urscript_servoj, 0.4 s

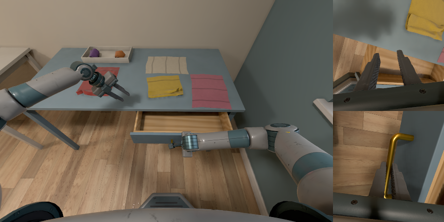R joints 49 31 -100 112 -157 78 4, 476 -105 721, 35 1 -94, 94 0 35, 12. L joints 64 51 -73 94 85 -59 -113, 682 247 950, 25 -44 -86, 42 -75 51, 39. Torso joints 804. Base. Head 0 52. Camera 132 2 1521, 61 0 -79, 0 -100 0
servoj([0.8483, 0.5372, -1.7380, 1.9476, -2.7349, 1.3533, 0.0694]) # right
rq_move(231) # right
servoj([1.1186, 0.8932, -1.2723, 1.6379, 1.4902, -1.0325, -1.9802]) # left
rq_move(177) # left
set_torso([0.804])
set_base([0.000, 0.000, 0.0000])
set_head([-0.0018, 0.9082])

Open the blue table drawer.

servoj([0.8337, 0.5404, -1.7466, 1.9739, -2.7547, 1.3815, 0.0850]) # right
rq_move(255) # right
servoj([1.1188, 0.8932, -1.2724, 1.6387, 1.4896, -1.0327, -1.9792]) # left
set_base([0.000, 0.000, -0.0001])
